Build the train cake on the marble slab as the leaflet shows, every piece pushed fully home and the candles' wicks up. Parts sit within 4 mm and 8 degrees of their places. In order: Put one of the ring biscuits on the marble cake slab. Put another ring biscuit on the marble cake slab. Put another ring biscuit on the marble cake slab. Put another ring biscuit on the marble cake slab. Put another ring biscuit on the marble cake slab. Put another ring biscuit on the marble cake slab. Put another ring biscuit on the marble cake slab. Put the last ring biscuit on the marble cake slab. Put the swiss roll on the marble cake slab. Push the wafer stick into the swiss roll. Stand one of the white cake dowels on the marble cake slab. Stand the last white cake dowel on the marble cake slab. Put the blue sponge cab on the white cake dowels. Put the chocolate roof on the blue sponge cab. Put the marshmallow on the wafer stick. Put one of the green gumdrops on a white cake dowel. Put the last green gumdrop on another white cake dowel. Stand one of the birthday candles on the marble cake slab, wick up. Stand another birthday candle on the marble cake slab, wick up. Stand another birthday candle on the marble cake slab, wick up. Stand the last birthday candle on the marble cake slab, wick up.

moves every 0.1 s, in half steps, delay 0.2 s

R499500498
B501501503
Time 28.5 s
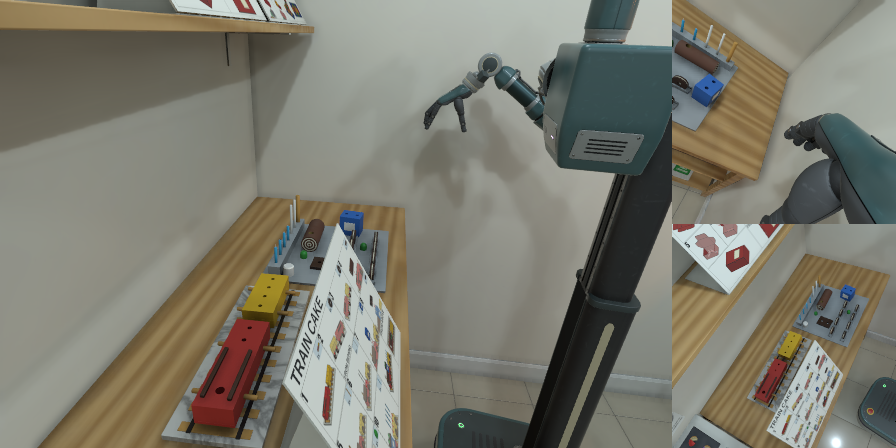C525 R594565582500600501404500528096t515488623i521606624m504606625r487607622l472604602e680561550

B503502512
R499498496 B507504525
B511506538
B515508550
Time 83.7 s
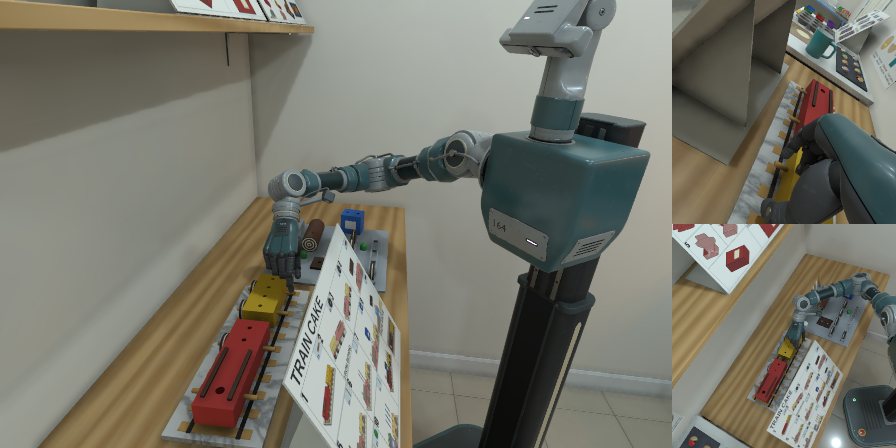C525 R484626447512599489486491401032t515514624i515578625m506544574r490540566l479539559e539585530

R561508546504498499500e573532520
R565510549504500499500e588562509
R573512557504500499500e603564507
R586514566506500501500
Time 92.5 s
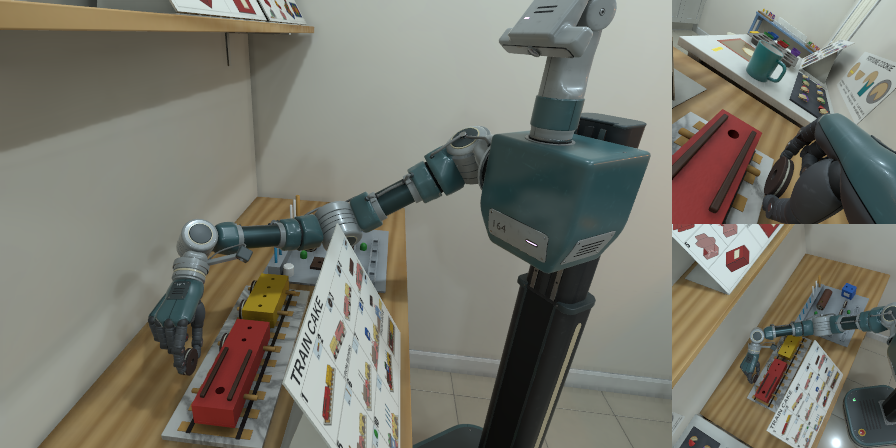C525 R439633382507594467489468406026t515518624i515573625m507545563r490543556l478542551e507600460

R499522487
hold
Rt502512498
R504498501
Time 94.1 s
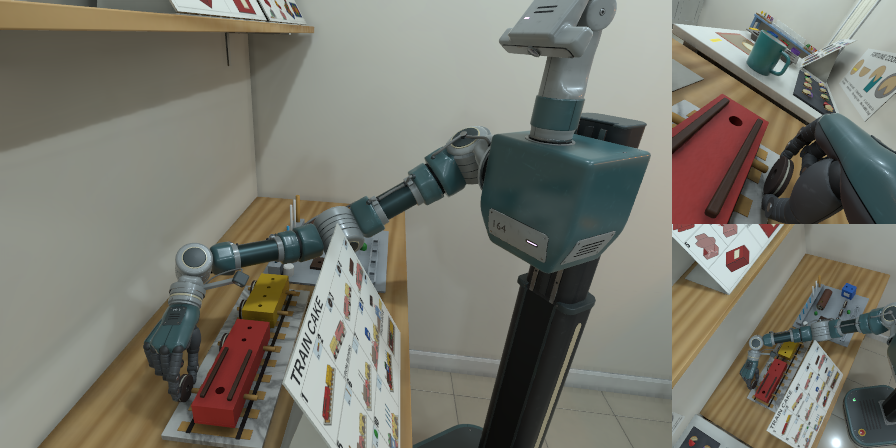C525 R439639379507593465489466407026t516518624i515573625m507545563r490543556l478542551e508601455

hold
hold
hold
hold
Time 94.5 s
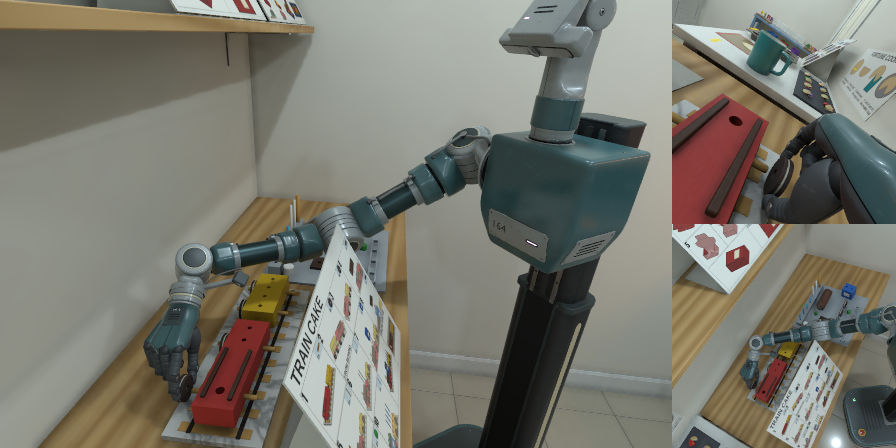C525 R439639379507593465489466407026t516518624i515573625m507545563r490543556l478542551e508601455

hold
hold
hold
hold
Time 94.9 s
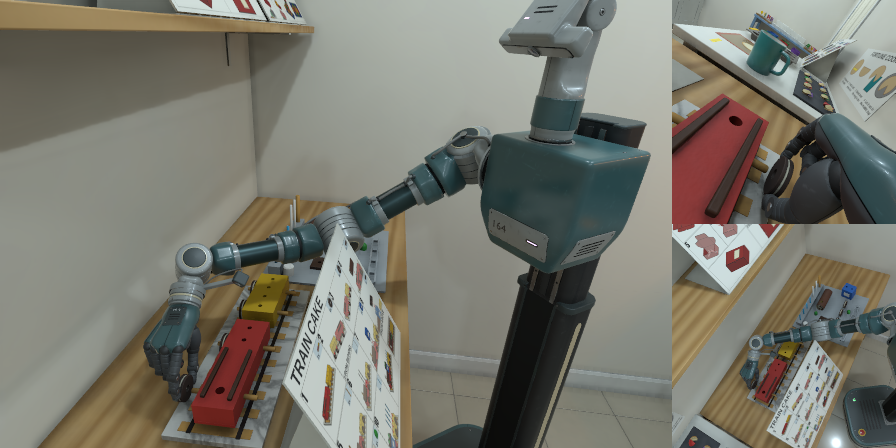C525 R439639379507593465489466407026t516518624i515573625m507545563r490543556l478542551e508601455

hold
R511498498t499512498
R517500496500498502500
R519500496
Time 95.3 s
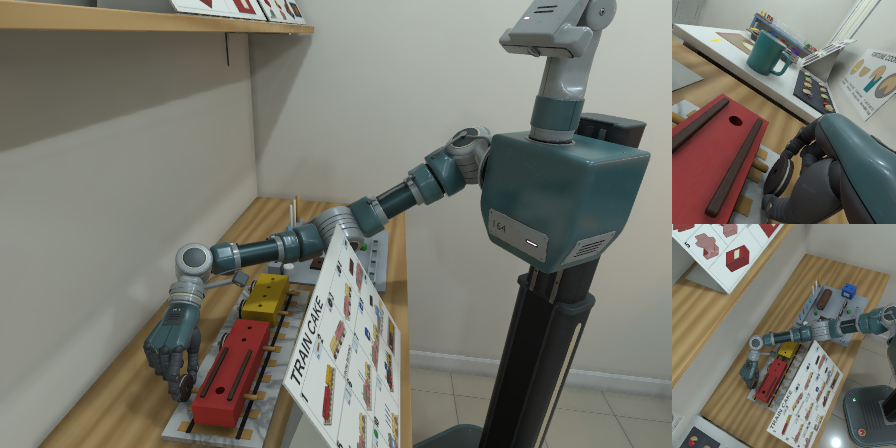C525 R439639379507593465489466407026t516518624i515573625m507545563r490543556l478542551e508601456

R519498498
R521498498
R523500497
R526498495
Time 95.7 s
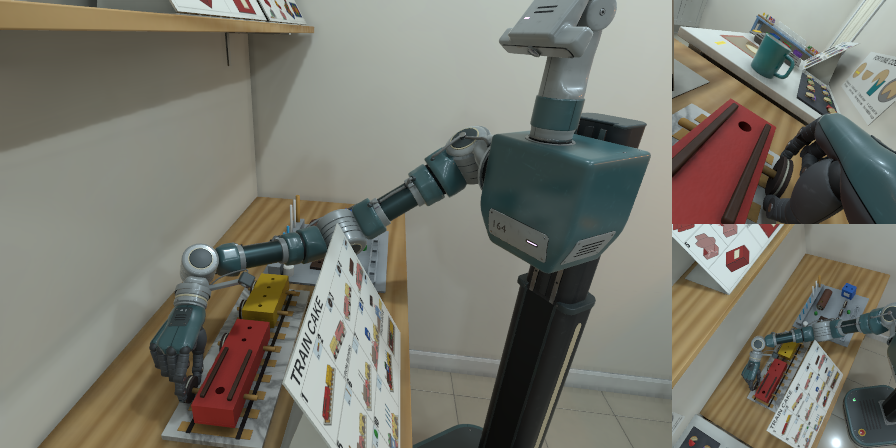C525 R442639378506593465490466407026t514519624i515574625m507545563r490543556l478542551e510604458

R525500497t502512498
R517500498
hold
hold
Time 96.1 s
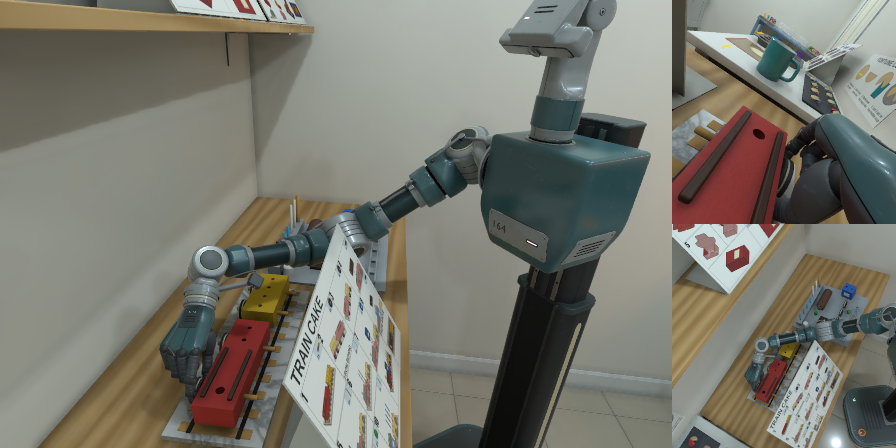C525 R446640378506593465490466407026t515519624i515573625m507545563r490543556l478542551e512607461

hold
hold
hold
Rt501510499i501490499
